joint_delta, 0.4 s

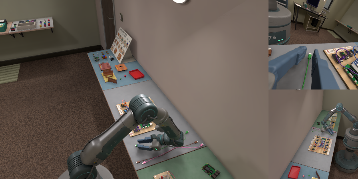R joints 19 47 104 36 88 11, 431 17 42, -46 78 -42, 82 55 13, 22. Torso joints 81. Base. Camera -148 -598 1063, 54 61 -58, 73 -68 -3

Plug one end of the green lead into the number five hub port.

R486518484504513456500 B500500500
